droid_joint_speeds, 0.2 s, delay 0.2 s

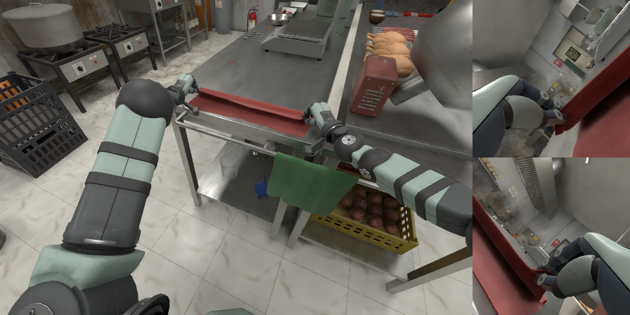R joints 100 12 57 65 -16 16 -68, 724 68 905, 61 46 -64, 50 39 77, 0, tips 13 30 104, 18 40 105, 4 37 105, -11 38 102. L joints 117 14 -39 67 -27 39 10, 718 487 905, 73 14 -67, -67 -11 -74, 0, tips 14 -34 106, 19 -43 106, 4 -40 107, -10 -38 102. Torso joints 564. Camera 127 35 1298, 62 29 -73, 43 -90 0

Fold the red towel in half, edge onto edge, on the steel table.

[0.00, 0.00, 0.00, 0.00, 0.00, 0.00, 0.00, 1.00, 0.000, 0.000, 0.000, 0.000, 0.000, 0.000, 0.000, 0.000, 0.000, 0.000, 0.000, 0.000, 0.00, 0.00, 0.00, 0.01, 0.00, 0.00, 0.00, 1.00, 0.000, 0.000, 0.000, 0.000, 0.000, 0.000, 0.000, 0.000, 0.000, 0.000, 0.000, 0.000, 0.000]
